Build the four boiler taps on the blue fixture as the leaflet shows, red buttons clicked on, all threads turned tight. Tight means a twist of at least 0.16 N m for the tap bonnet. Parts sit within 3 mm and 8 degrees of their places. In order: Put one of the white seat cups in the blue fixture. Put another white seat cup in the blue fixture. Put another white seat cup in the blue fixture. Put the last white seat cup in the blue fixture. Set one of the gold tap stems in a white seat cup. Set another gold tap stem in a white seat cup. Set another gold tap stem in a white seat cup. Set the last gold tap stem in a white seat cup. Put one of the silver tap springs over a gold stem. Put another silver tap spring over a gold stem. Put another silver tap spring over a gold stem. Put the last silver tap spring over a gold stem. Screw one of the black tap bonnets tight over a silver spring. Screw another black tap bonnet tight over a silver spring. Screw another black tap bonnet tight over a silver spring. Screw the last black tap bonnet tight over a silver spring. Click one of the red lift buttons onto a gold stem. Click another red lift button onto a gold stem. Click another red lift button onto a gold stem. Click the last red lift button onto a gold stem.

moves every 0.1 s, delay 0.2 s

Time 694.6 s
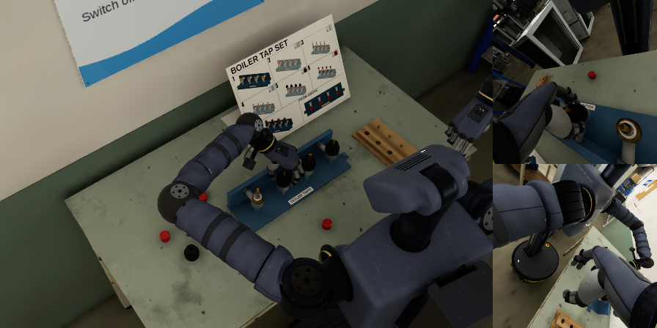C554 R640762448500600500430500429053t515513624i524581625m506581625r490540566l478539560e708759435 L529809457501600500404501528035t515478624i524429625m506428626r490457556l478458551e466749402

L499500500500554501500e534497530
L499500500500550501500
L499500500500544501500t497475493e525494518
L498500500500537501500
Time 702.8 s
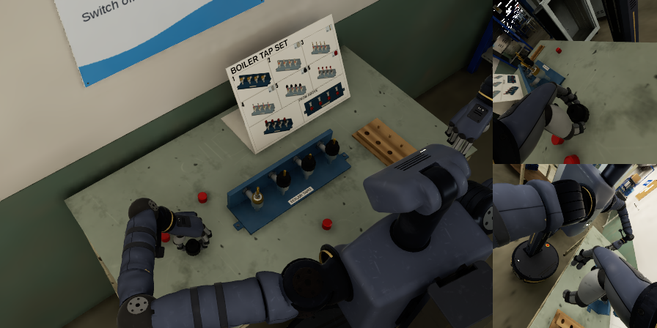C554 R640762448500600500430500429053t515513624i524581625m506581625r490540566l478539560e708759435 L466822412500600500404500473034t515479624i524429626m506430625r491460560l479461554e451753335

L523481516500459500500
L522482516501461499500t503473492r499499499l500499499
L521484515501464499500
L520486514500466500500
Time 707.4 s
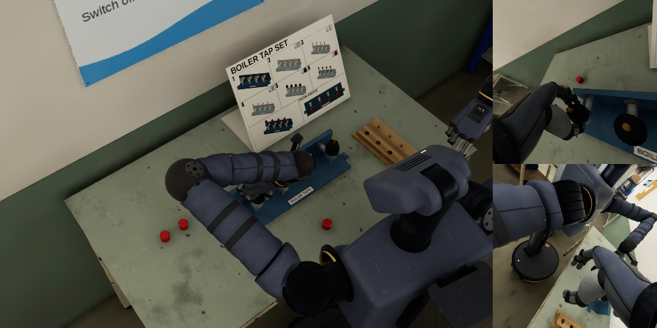C554 R640762448500600500430500429053t515513624i524581625m506581625r490540566l478539560e708759435 L510807443500600500598500479034t514479624i524429625m506431625r490457556l478458551e471728402

L499501501500525501500
L499501501500538500500
L499501501500547500500e476499461
L499501501500552500500
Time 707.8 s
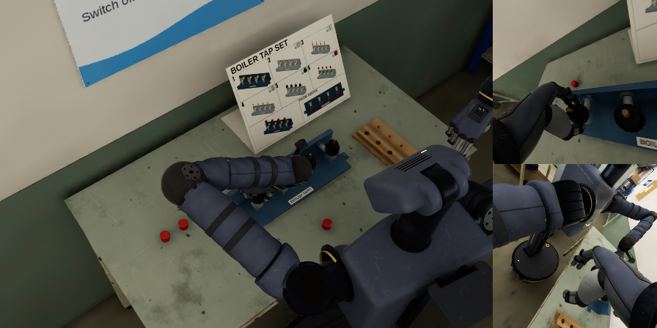C554 R640762448500600500430500429053t515513624i524581625m506581625r490540566l478539560e708759435 L510807443500600500590500457034t514479624i524430625m506431625r490457556l478458551e469727399

L500501502500553500500e474506448
L500501502500553500500
L500501501501551500500e484506452
L500501501501546500500
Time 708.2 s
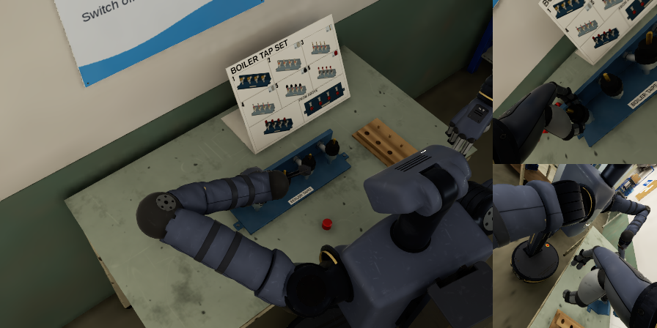C554 R640762448500600500430500429053t515513624i524581625m506581625r490540566l478539560e708759435 L510807444500600499528499404034t515480624i524430625m506431625r490457556l478458551e456729375

L501502501500540499500e498492479
L501502501500535499500
L500501501501531499500
L500501501501529500500e497507496
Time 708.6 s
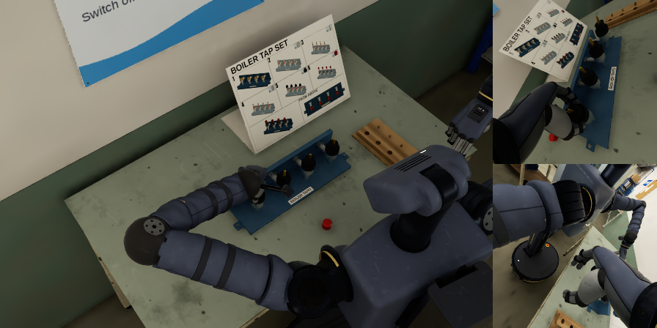C554 R640762448500600500430500429053t515513624i524581625m506581625r490540566l478539560e708759435 L510807444500600499474499403034t515480624i524430625m506431625r490457556l478458551e454728366

L500501501501527500500e492523497
L500502501500528499500e490534499
L501501501500533499500e491542505
L501501501500538499500
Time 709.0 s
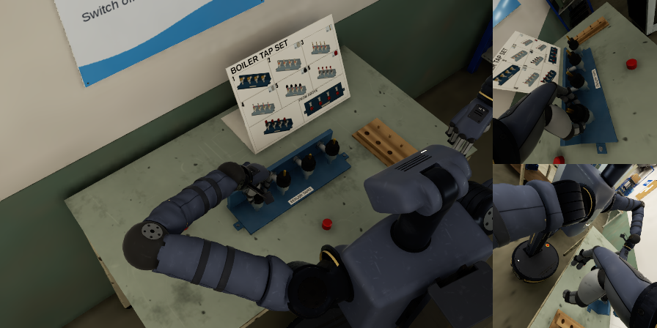C554 R640762448500600500430500429053t515513624i524581625m506581625r490540566l478539560e708759435 L510807444499600500438499422034t515480624i524430625m506431625r490457556l478458551e453730364

L501502500500543499500
L501502500500548500500
L501501500500552499500
L501501500500553499500
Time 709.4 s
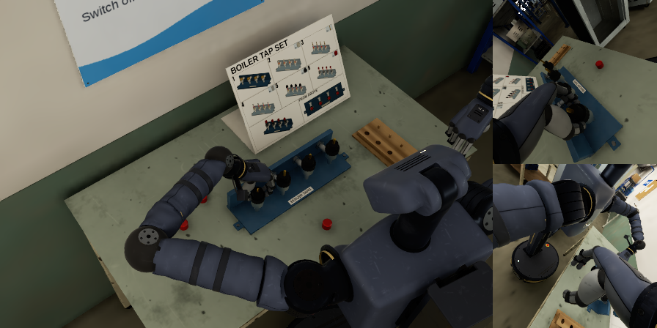C554 R640762448500600500430500429053t515513624i524581625m506581625r490540566l478539560e708759435 L511807444499600500405499468034t516479624i524430625m506431625r490457556l478458551e451743369

L501501499500553499500e517505545
L501501499500553500500
L501501499499553500500e522500542
L500501499499553500500e524494539
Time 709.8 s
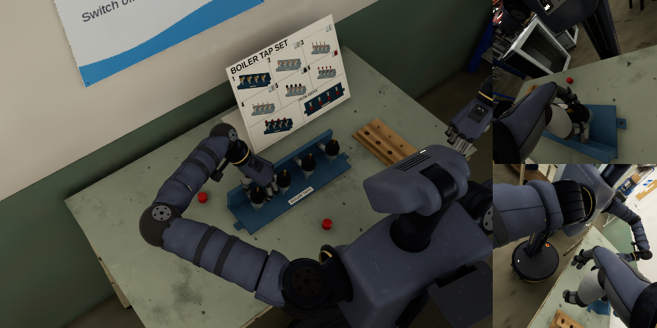C554 R640762448500600500430500429053t515513624i524581625m506581625r490540566l478539560e708759435 L511807444500600501409500542034t516479624i524429625m506431625r490457556l478458551e456747386

L500501499499553500500i498515496m500509497
L500501499500552501500e522495529
L500501499500547500500e520489523
L499501500499539500500e517482516
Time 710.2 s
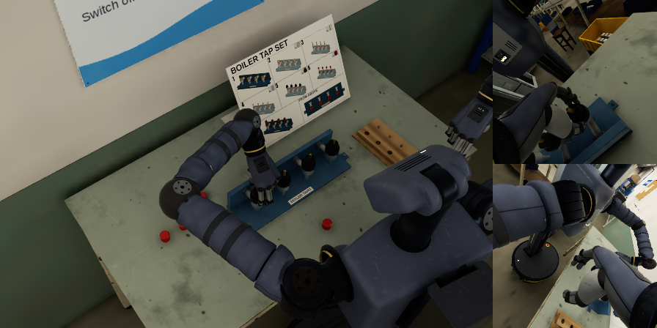C554 R640762448500600500430500429053t515513624i524581625m506581625r490540566l478539560e708759435 L511807443500600500464500593034t516479624i524429625m506431625r490457556l478458551e465746401

L499501500499526500500
hold
L500501500500503500500
hold
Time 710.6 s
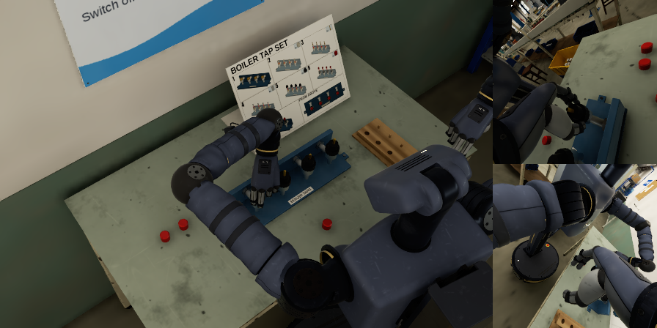C554 R640762448500600500430500429053t515513624i524581625m506581625r490540566l478539560e708759435 L511807443500600500511500599034t516479624i524429625m506431625r490457556l478458551e472741408

hold
L500501500500502500500t501486497i499508498m500505498
L500501500500503500500t499500500i500501500m500501500
L500501500500501500500t500502500i500499500m500499500
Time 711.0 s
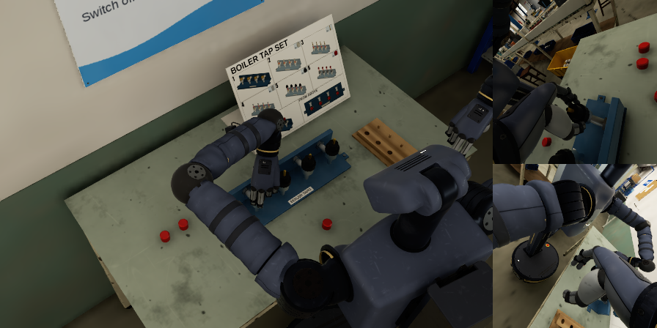C554 R640762448500600500430500429053t515513624i524581625m506581625r490540566l478539560e708759435 L511807443500600500512500599034t516479624i524429625m506431625r490457556l478458551e472741408

L500501500499497500500t500503500i500498500m500497500
L500501501499492500500t500503500i500496500m500496500
L500501501500487500500t500506500i500492500m500491500r500501502l500501501
L499500500500477500500r500503503l501503503e493499492
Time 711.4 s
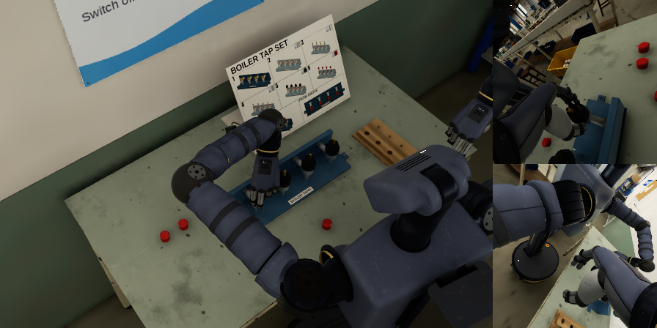C554 R640762448500600500430500429053t515513624i524581625m506581625r490540566l478539560e708759435 L511808443500600500511500599039t516482624i524427625m506428625r490457556l478458551e472741408

L499499499500468500500t499503500i500496500r500502506l501502505
L499499500501458500500r500501504l500501504
L499500500501451500500r500500503l500500503e479503473
L499500500500448500500t500499500r500500502l500499503
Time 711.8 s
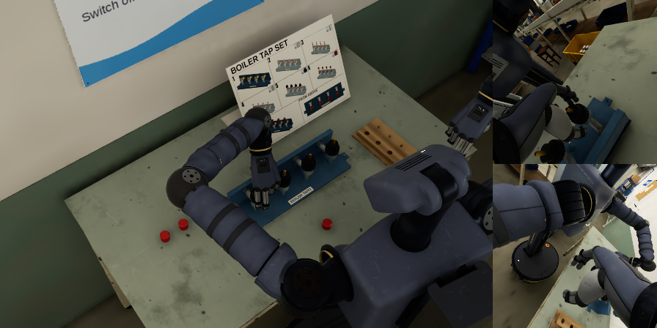C554 R640762448500600500430500429053t515513624i524581625m506581625r490540566l478539560e708759435 L511808443500600500473500596052t515487624i524420625m506420625r490460560l479461554e469741405

L499499500500447499500r500500502e477500463
L500499500501447499500r500500502l500500502
L499499500501447500500r500500502e480496456
L499500500501447500500r500500502l500500501
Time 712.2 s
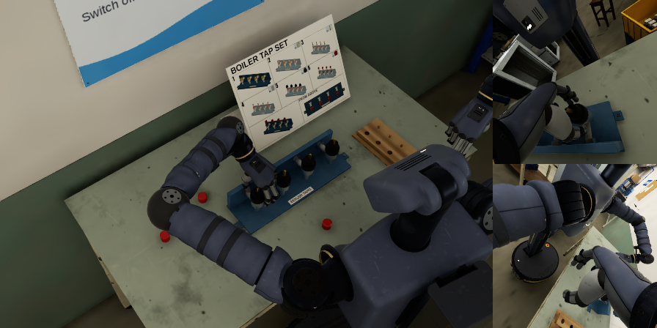C554 R640762448500600500430500429053t515513624i524581625m506581625r490540566l478539560e708759435 L511808443500600500414500551051t515486624i524420625m506420625r490459563l478460558e460743393

L500500500501447500500r500500502l501500501e487491456
L500500499501449499500
L500499499501452499500e496483467
L501499500501459500500
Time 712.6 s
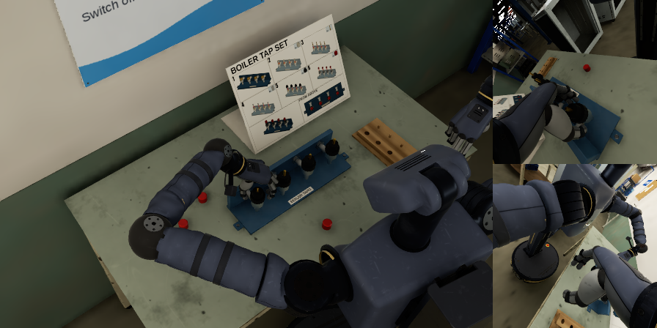C554 R640762448500600500430500429053t515513624i524581625m506581625r490540566l478539560e708759435 L510808444499600499403499475051t515486624i524420625m506420625r490460565l479460559e453740375

L501499500501467500500
L501500500500471500500
L500500499500472500500e503487495
L501500499500472500500e499502496
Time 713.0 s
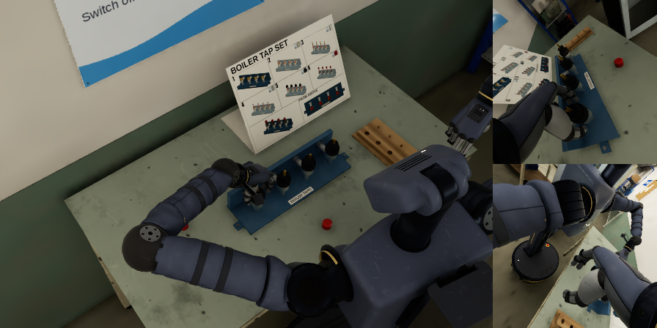C554 R640762448500600500430500429053t515513624i524581625m506581625r490540566l478539560e708759435 L510808444500600500432500427051t515486624i524420625m506420625r490460566l479460559e453733365

L501500499500471500500e495516497
L500500500500470500500e494522501
L499500501500467500500e495524507
L499500501500460500500
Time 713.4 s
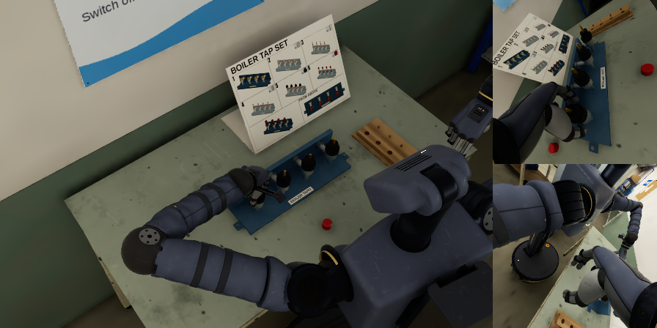C554 R640762448500600500430500429053t515513624i524581625m506581625r490540566l478539560e708759435 L511808443500600499467499406051t515486624i524420625m506420625r490460566l479460559e452732363

L500499501501453500500
L501499502501449501500
L501500501500447501500e520493558
L500500500500447500500
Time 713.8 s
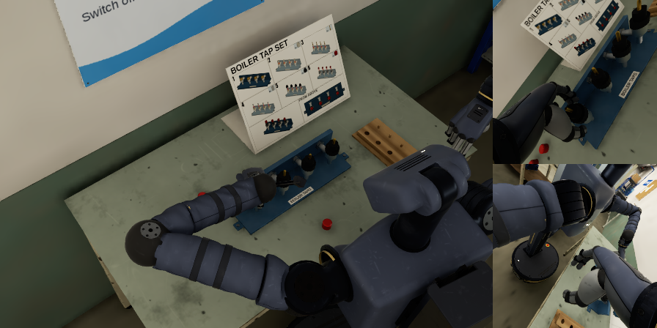C554 R640762448500600500430500429053t515513624i524581625m506581625r490540566l478539560e708759435 L510808443501600500527500404051t515486624i524420625m506420625r490460566l479460559e452739371

L500500500500447501500e528497554
L501501500499447501500e532491550
L501500500498449501500e534478541
L500499500499457500500e530476528
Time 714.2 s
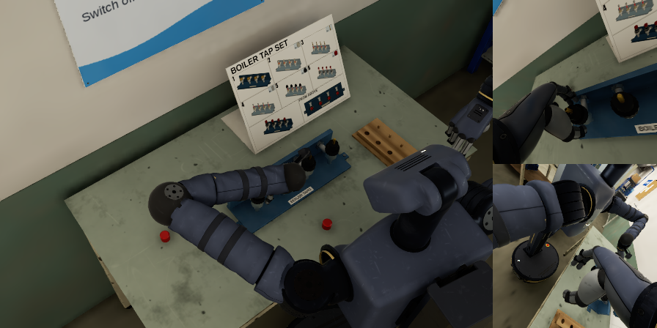C554 R640762448500600500430500429053t515513624i524581625m506581625r490540566l478539560e708759435 L511808444501600501587500450051t515486624i524420625m506420625r490460566l479460559e462738393

L500499499499469500500e522480517
L500500499499483500500
hold
hold
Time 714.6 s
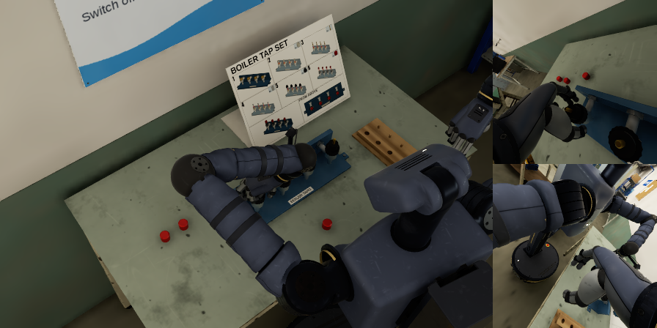C554 R640762448500600500430500429053t515513624i524581625m506581625r490540566l478539560e708759435 L511808444500600500600500504051t515486624i524420625m506420625r490460566l479460559e473730406

hold
L500500500500497500500t500495500i500505500m500505500
L500500500500494500500
L500500500500494500500t500495500i500505500m500505500e504496502
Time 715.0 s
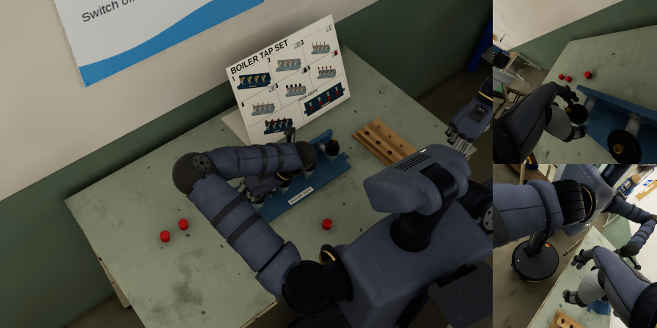C554 R640762448500600500430500429053t515513624i524581625m506581625r490540566l478539560e708759435 L511808444500600500600500506051t515486624i524420625m506420625r490460566l479460559e474729406

L499500500500496500500t500496500i500505500m500505500e505492501
L499499500500499500500t500496500i500505500m500505500e505490500
L500499499500504500500t500501500i500505500m500505500e504491499
L500500499500511500500t500499500i500501500m500501500e500493496
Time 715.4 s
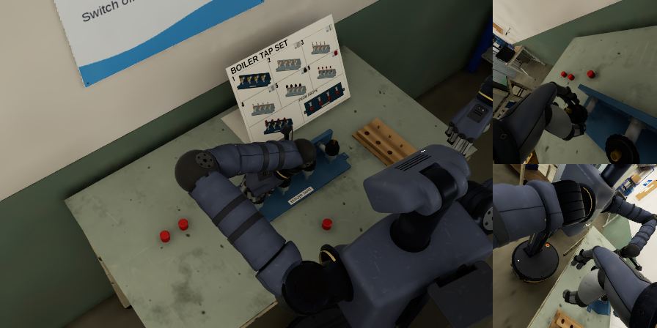C554 R640762448500600500430500429053t515513624i524581625m506581625r490540566l478539560e708759435 L510808444500600500599500514040t515481625i524427626m506426625r490460566l479460559e476728407

L501500500500517500500t500489498i499505499m500504498r500500499l500500499
L501500500500527500500t501479495i499509498m500508497r500500497l500500497
L500500500500536500500t502474493i498513497m500512496e483501481
L499500500500545500500i498513497m500513496r500500497
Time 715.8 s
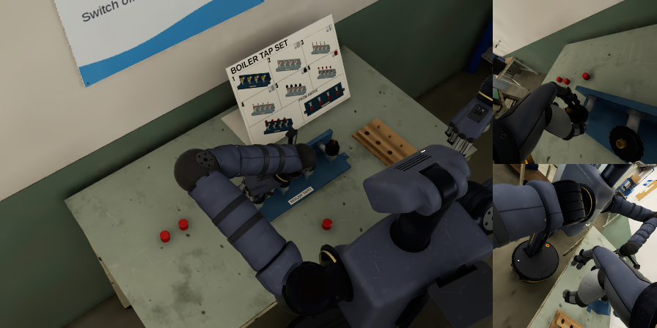C554 R640762448500600500430500429053t515513624i524581625m506581625r490540566l478539560e708759435 L511808443500600500600500494036t515480624i524428626m506428625r490460565l479460559e476725406

L499500500500550500500t502475493i498515496m500514495r500500497l501500498
L499500500500552500500m500513496l501499498e471501454
L500500500500553500500r500500497l501499498
L500500500500553500500t501474493r500500497l500500498e474507445
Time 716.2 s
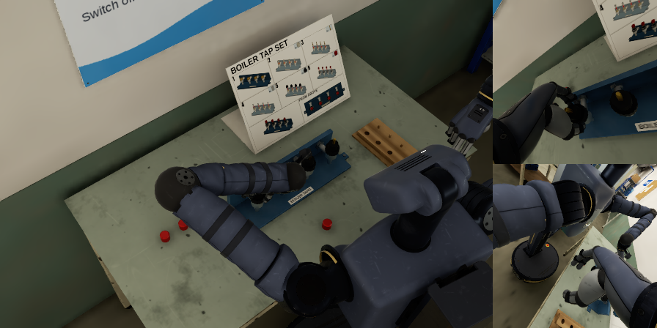C554 R640762448500600500430500429053t515513624i524581625m506581625r490540566l478539560e708759435 L511808443500600500574500433034t516479624i524429625m506429625r491460561l479460556e466725394

L499501500500552500500
L499501500500547500500r499499498l500500498e487503459
L499501499500541499500
L500501500500537499500
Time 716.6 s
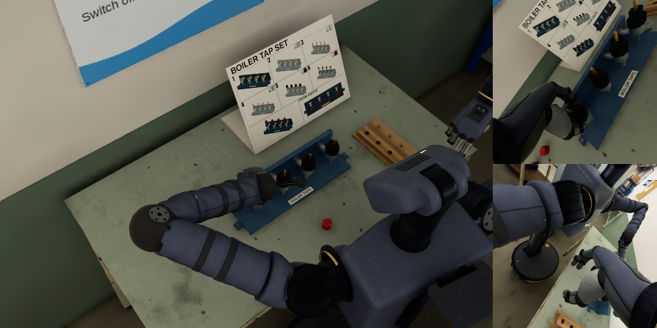C554 R640762448500600500430500429053t515513624i524581625m506581625r490540566l478539560e708759435 L511808443499600499507499400034t516479624i524429625m506429625r491460558l479460553e456727373

L499501500500532499500r500499499l500499499e503488493
L499500500500527499500e501496497
L499500501500525500500e494514497
L499501501500526500500i498513497r500499499l500499499e489530496
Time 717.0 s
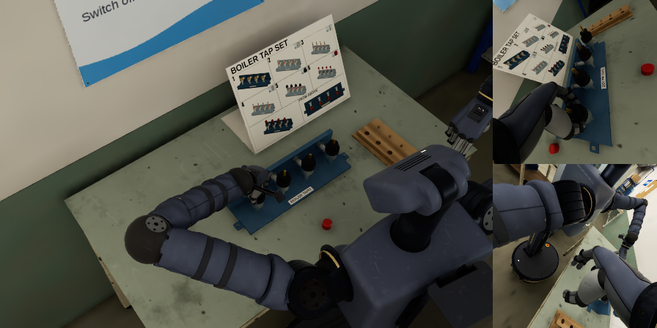C554 R640762448500600500430500429053t515513624i524581625m506581625r490540566l478539560e708759435 L511808443500600500457500410034t516479624i524429625m506429625r490459557l479459552e455725365

L499501500500530500500e489538499
L500500500500534499500e491541504
L499501500500537499500
L499501500499544499500
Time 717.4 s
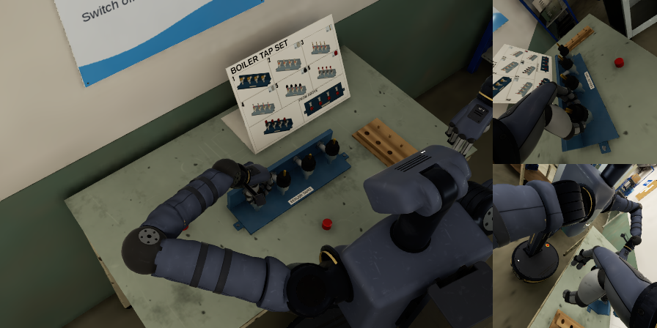C554 R640762448500600500430500429053t515513624i524581625m506581625r490540566l478539560e708759435 L511808443499600500420499440034t516479624i524429625m506429625r490458556l478458551e451739365

L500501501499550500500t499475493r499499500
L500501501499553500500
L500501501499554500500e515507546
L500500501499554500500
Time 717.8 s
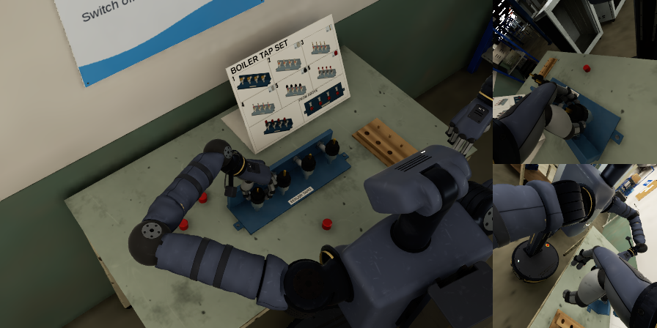C554 R640762448500600500430500429053t515513624i524581625m506581625r490540566l478539560e708759435 L511808443499600501400499504034t517478624i524429626m506429625r490457556l478458551e453746378

L500500501499554500500e521499543
L500501501499554500500e524495542
L500500501499554500500e525492538
L500500501499553501500
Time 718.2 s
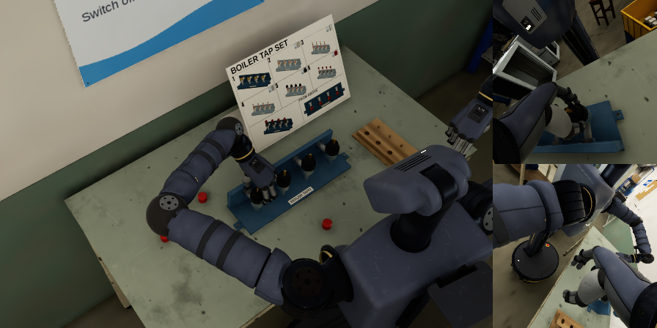C554 R640762448500600500430500429053t515513624i524581625m506581625r490540566l478539560e708759435 L511808443500600501426500567034t516478624i524429626m506429625r489457556l478458551e459747392

L500500501499551501500e522497528
L501500501499543501500e518492520
L501500501499531501500e515483513
L501500500500517501500
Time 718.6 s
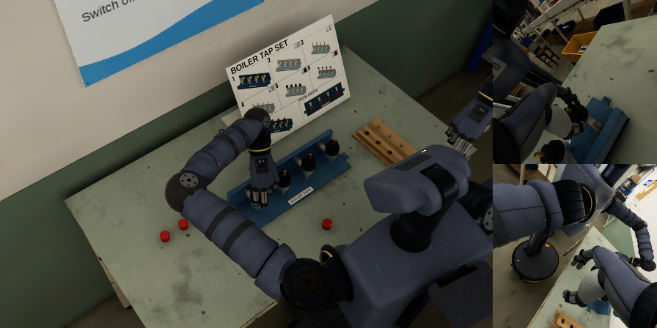C554 R640762448500600500430500429053t515513624i524581625m506581625r490540566l478539560e708759435 L510808443501600500491500600034t516478624i524429626m506429625r489457556l478458551e468744405

hold
hold
Lt499476493m500512496
L501500501499502501500t499489498i499507499m500506499
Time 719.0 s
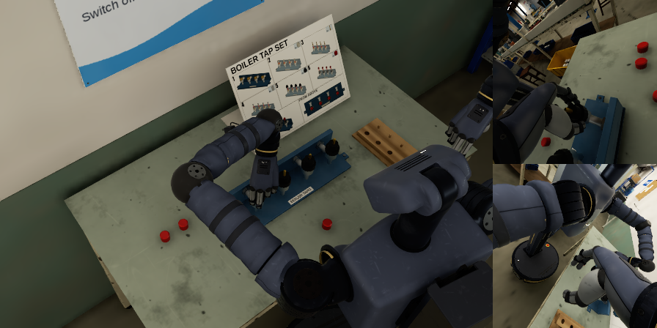C554 R640762448500600500430500429053t515513624i524581625m506581625r490540566l478539560e708759435 L510808443501600501512499599034t516478624i524429626m506429625r489457556l478458551e472740408

L501500501499503501500t501500500i500499500m500500501
L501500500500501500500t500502500i500498500m500499500
L500500500500497500500t500503500i500497500m500498500
L500500500500492500500t499504500i500497500m500497499
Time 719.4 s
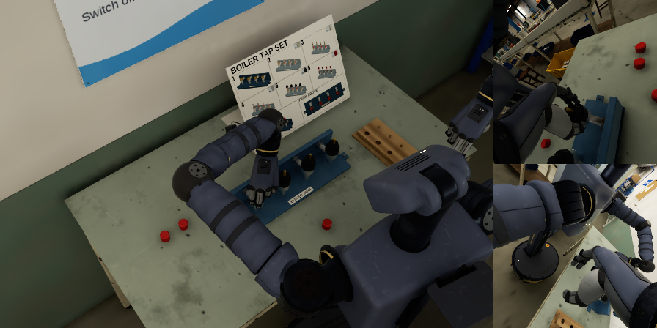C554 R640762448500600500430500429053t515513624i524581625m506581625r490540566l478539560e708759435 L511808443500600500515500599037t516479625i524427626m506427626r489457556l478458551e473740409

L500500500500486500500t499507500i500493500m500492500r500501502l500501502
L500500500500477500500t499505500r501502504e494501494
L499500500500468500500i500496500m500496500r500502507l501502506
L499500500500459500500r500500504l501501503e484502481
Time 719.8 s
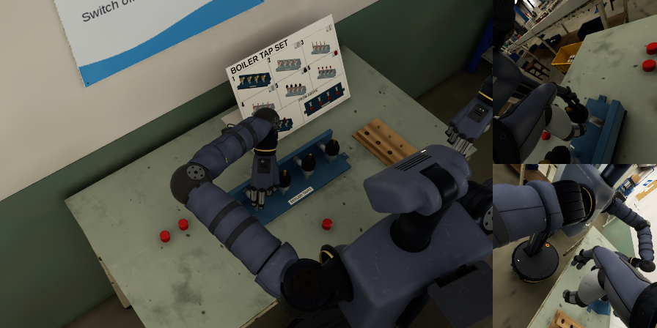C554 R640762448500600500430500429053t515513624i524581625m506581625r490540566l478539560e708759435 L511808444500600500499500600048t515485625i524422626m506422626r490458557l478458552e472741408

L500501499500451500500i500501500r500500503l501502505
L500500499500448500500r500500502e477501467
L500500499501447499500
L499499500501447499500r500500502l500500502e478497459
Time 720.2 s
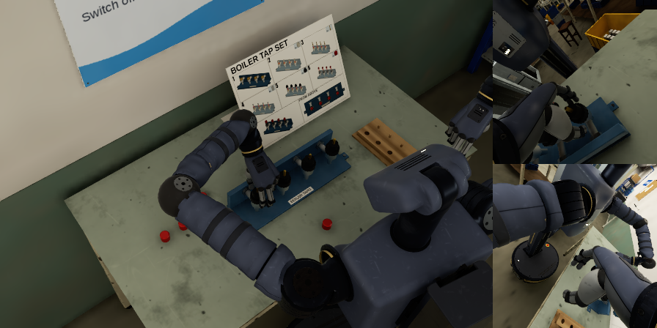C554 R640762448500600500430500429053t515513624i524581625m506581625r490540566l478539560e708759435 L511808444499600500439500580051t515487624i524420626m506420626r490459563l479461557e465742401

L499499499500447500500r500500502
L500499499500447500500
L500500500501448500500r500501501e487492457
L500500500501450500500
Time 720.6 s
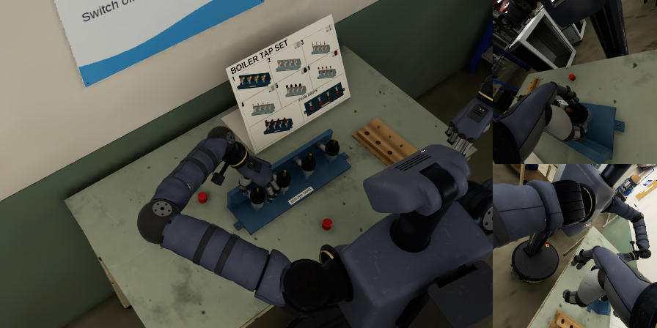C554 R640762448500600500430500429053t515513624i524581625m506581625r490540566l478539560e708759435 L510808443499600499401499514051t515487624i524420626m506420626r490459565l478461559e456741384

L500499499501453500500e496482467
L501499499501460500500
L501499500501467500500
L501500500501471500500
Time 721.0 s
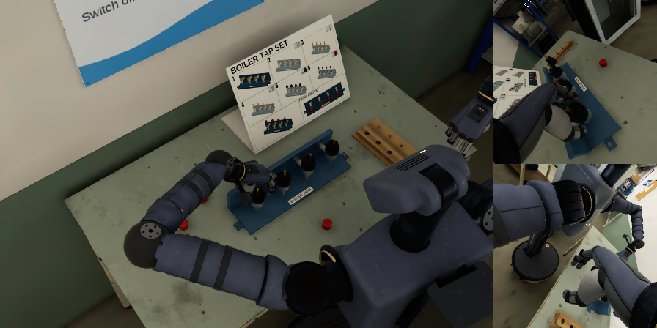C554 R640762448500600500430500429053t515513624i524581625m506581625r490540566l478539560e708759435 L510808443500600499416499445051t515487624i524420626m506420626r490460566l478461560e452736368

L500500500500473500500e505482497
L501500499500473500500e501496497
L501500499500472500500e496512497
L500500500500472500500e493521498
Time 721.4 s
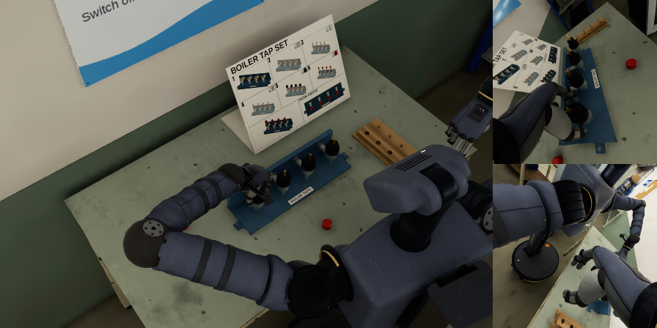C554 R640762448500600500430500429053t515513624i524581625m506581625r490540566l478539560e708759435 L510808443500600500446499416051t515487624i524420626m506420626r490460566l478461560e454728365

L499500501500470500500e493524503
L499500501500462500500e496528514
L500500501501454500500
L500500501501449500500
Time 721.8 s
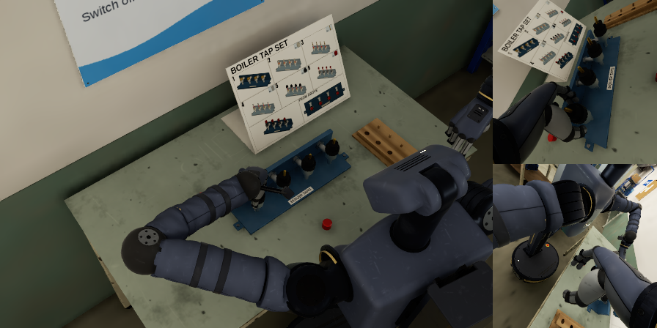C554 R640762448500600500430500429053t515513624i524581625m506581625r490540566l478539560e708759435 L511808443500600499487499401051t515487624i524420626m506420626r490460566l478461560e452735364

L501499501500447501500
L501500500500447501500e523494559
L501500500499447501500
L500500500499447500500e530496550
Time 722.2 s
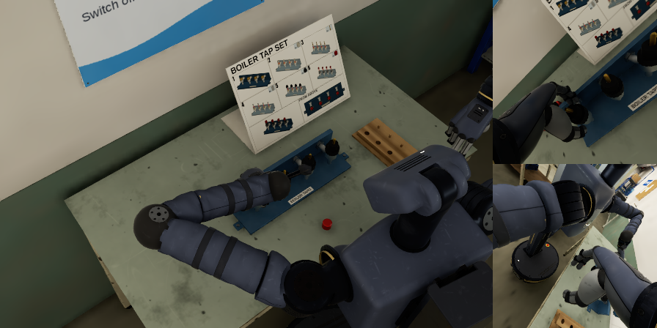C554 R640762448500600500430500429053t515513624i524581625m506581625r490540566l478539560e708759435 L511808443501600500558500418051t515487624i524420626m506420626r490460566l478461560e455739380

L501501499499448500500e533480542
L500500500499456501500e533470532
L500499500499466501500e525478521
L500499499499480501500
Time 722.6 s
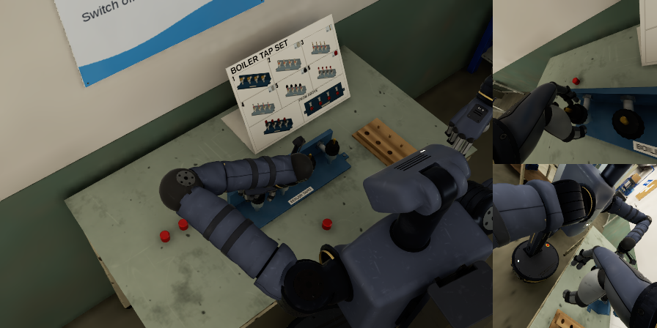C554 R639762448500600500430500429053t515513624i524581625m506581625r490540566l478539560e708759435 L511808444501600501598500480051t515487624i524420626m506420626r490460566l478461560e467736401

L499500499
hold
hold
L501500500500497499500t500496500i500504500m500504500e503496501
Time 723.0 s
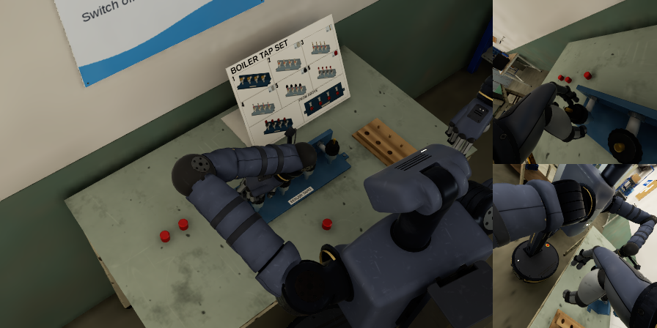C554 R640762448500600500430500429053t515513624i524581625m506581625r490540566l478539560e708759435 L510808443499600500600501504051t515487624i524420626m506420626r490460566l478461560e474730406

L501500500500494499500t500495500i500506500m500505500e505493502
L500500500500494500500t500495500i500506500m500505500e506492502
L499500499500496500500t500495500i500507500m500505500
L500499500500499500500t500496500i500507500m500505500e502495500
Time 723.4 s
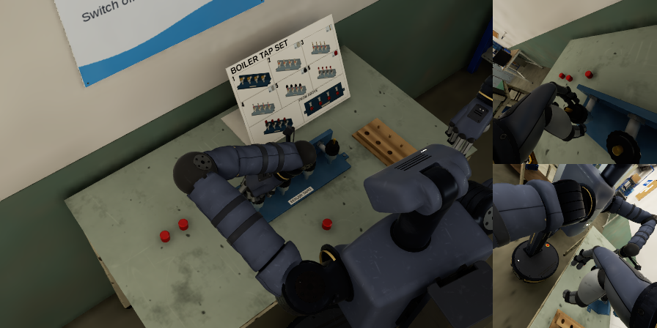C554 R640762448500600500430500429053t515513624i524581625m506581625r490540566l478539560e708759435 L511808444500600500600500509044t515483625i524425626m506423626r490460566l478461560e475729407

L500499500500504500500t500496500i499502500m500506500e501495499
L500500500500510500500t500500499i499504499m500501500
L500500500500517500500t501490498i499508498m500504498r500500499l501500499
L500500500500527500500t501481496i499512497m500508497r500500497l501500497
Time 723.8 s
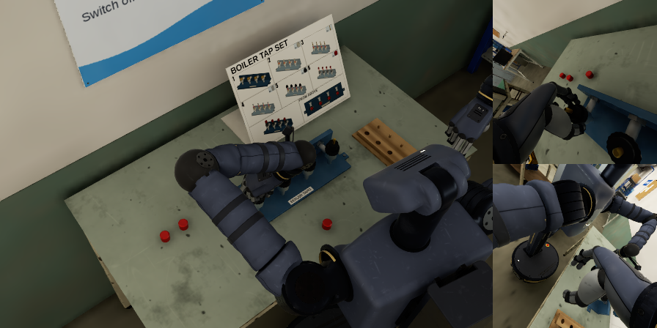C554 R640762448500600500430500429053t515513624i524581625m506581625r490540566l478539560e708759435 L510808443500600500600500508038t515481625i524428626m506428626r490460566l478461560e476727407

L500500500500537500500t501480496i499512497m500509497
L500500500500545500500r500500497
L500500499500550500500t501480495i498512497r500500497l501500497
L500500499500552500500t501479495m500509497
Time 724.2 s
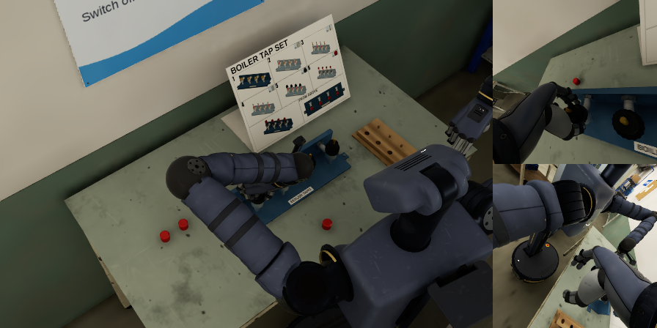C554 R640762448500600500430500429053t515513624i524581625m506581625r490540566l478539560e708759435 L511808444500600500593500464035t515479624i524430626m506429625r490460563l479461557e472726402

L500500499500552500500t501476494i498513497m500510497r500500497e471506448
L500500499500553500500t502474493i498515496m500512496r500499497l500500498
L499500499500552500500l500500498e481507448
L499500499500547499500r500499497l500499498
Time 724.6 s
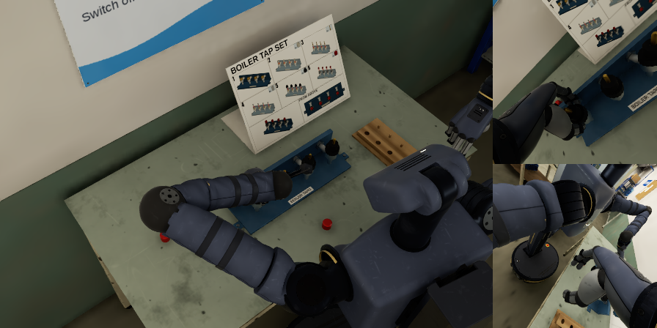C554 R640762448500600500430500429053t515513624i524581625m506581625r490540566l478539560e708759435 L511808443500600499542500409035t515479624i524430626m506429625r490460560l479461554e460727384

L499501500500541499500t501475493
L499501500500536499500e500491485
L499500500500531499500r500499499l500499499
L499500500500528499500e500499496
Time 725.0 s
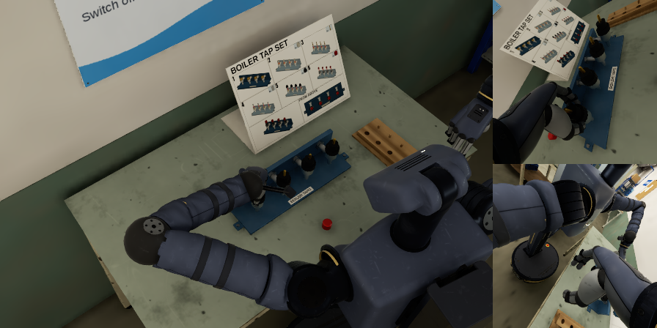C554 R640762448500600500430500429053t515513624i524581625m506581625r490540566l478539560e708759435 L511808443499600500477499403034t515479624i524430626m506429625r490459557l479460552e454729367

L499500501500526500500e494517496
L499500501500527500500r499499499l500499499e490530497
L499501501499531499500e490538502
L499500501499535499500e492541507
